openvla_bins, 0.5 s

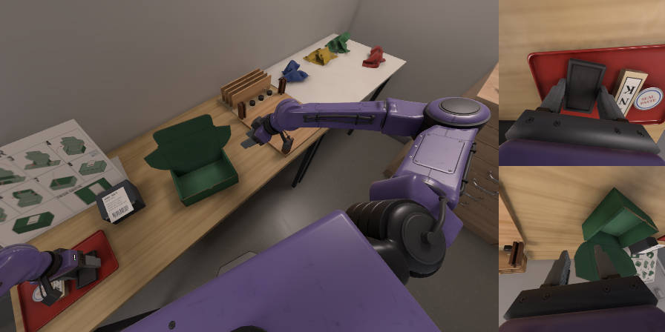R -7 -101 686, -61 24 76, -35 78 -52, 46. L -537 336 587, 0 53 85, -88 40 -25, 58. Base. Camera 694, 0 -53 -84

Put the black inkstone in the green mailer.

128 128 128 128 128 128 126 128 97 80 128 128 128 144 128 128 128
